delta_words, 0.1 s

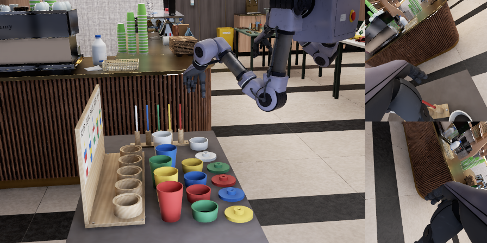R 410 335 2169, 28 95 14, -70 10 71, 96, tips 15 -12 123, 26 105 124, 5 106 125, -16 106 122, -40 102 103. L 52 427 1770, 0 100 0, 42 0 -91, 96, tips 15 12 123, 26 -105 125, 5 -106 125, -11 -40 67, -27 -37 61. Base. Camera 670, -1 30 95, 100 2 0

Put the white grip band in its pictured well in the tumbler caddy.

R right 0 L down 12 near 2 close 2t500496501i500503501m500505500r500500500l500499498 B500500500
